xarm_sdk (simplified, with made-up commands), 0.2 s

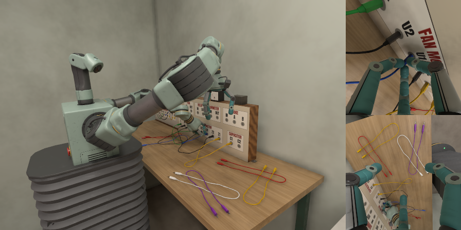R 448 -337 1150, 5 -5 -100, -74 67 -6, 95, tips 0 -56 147, 48 28 146, -48 28 146. L 688 34 902, 66 0 -75, 75 0 66, 6, tips 0 16 146, 8 -2 142, -8 -1 143. Base. Camera -70 -883 1330, 49 84 -24, 85 -52 -6
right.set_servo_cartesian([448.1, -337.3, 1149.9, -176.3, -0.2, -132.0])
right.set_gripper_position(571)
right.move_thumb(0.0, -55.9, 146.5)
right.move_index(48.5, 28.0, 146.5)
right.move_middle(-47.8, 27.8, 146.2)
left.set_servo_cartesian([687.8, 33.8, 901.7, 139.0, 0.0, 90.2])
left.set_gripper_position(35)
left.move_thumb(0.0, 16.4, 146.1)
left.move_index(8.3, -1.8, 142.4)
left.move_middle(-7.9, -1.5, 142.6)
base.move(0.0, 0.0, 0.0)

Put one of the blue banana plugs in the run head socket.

right.set_servo_cartesian([447.7, -337.2, 1150.1, -176.3, -0.2, -132.0])
right.set_gripper_position(572)
right.move_thumb(0.0, -56.5, 146.3)
right.move_index(48.6, 27.9, 146.4)
right.move_middle(-48.3, 28.4, 146.3)
left.set_servo_cartesian([685.1, 34.8, 903.6, 139.0, -0.1, 90.3])
left.set_gripper_position(142)
left.move_thumb(0.0, 17.3, 147.1)
left.move_index(18.0, -12.6, 148.1)
left.move_middle(-18.6, -12.2, 148.3)
base.move(0.1, 0.0, 0.0)
